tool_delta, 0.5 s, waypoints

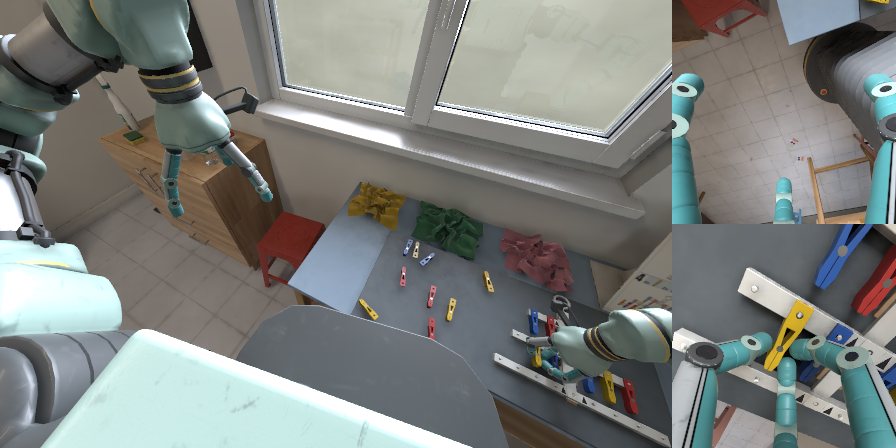R 515 647 107, -6 100 2, 87 7 -48, 16, tips 0 -21 147, 10 9 144, -10 9 144. L -199 260 309, 0 100 0, 96 0 -28, 142, tips 0 82 147, 71 -41 147, -71 -41 147. Base. Camera 679, 0 76 65, 100 0 0

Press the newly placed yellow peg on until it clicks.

R529519483473501500523t500492500i513505502m486505502 L500500500 B500500500
